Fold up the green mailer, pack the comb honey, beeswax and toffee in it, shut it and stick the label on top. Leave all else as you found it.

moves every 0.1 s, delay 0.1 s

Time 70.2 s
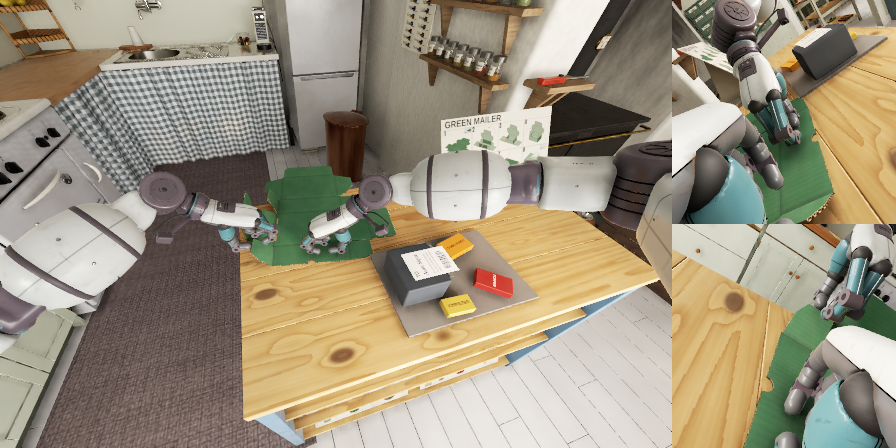C545 R493639365490599500401490500009t523538630i526580634m509554591e621552323 L450626362522597505405523479015t524467631i526418635m509445593e359589262 E487545

L536508504502500491500t501493499
L532509504502500487500t501499503e513521498
L526507504503500484500t500503503i500501500e512524493
L522502503505500483500t500503503
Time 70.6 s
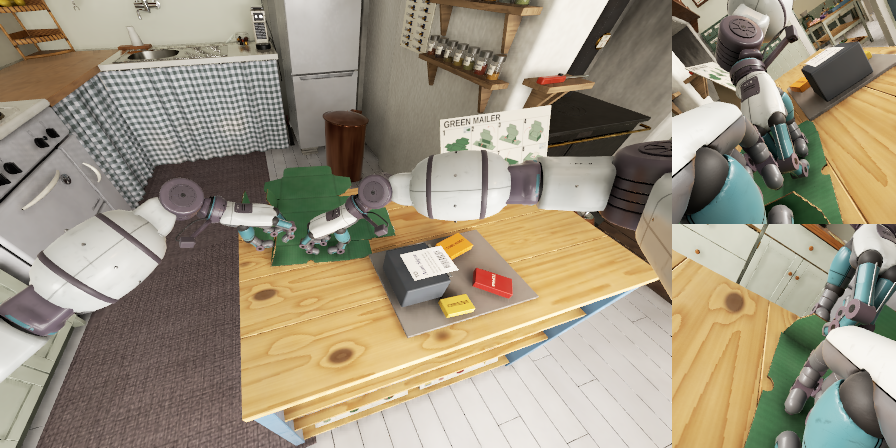C545 R493639364489599500401489499008t524539630i526581634m509554591e621552323 L464627362538592508410538480009t525461630i526418635m509445593e364597261 E487545

L519509501504500483500t500504503
L515510503504500484500t500503503
L509509502503500490500t500503502
hold
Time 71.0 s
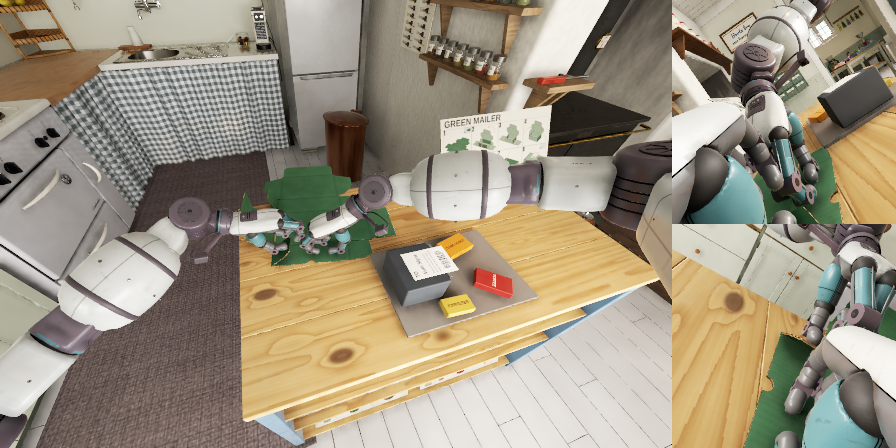C545 R493639364489599500401489500008t524539630i526581634m509554591e621552323 L471629363555583512419556483012t524464633i526419635m509445593e369606258 E487545

Li500499500
hold
L498501501499500501500t500498500i500501500
L484494500498500507500t500499499i500500501
L470485499497500513500t501495498i501504499m500500499
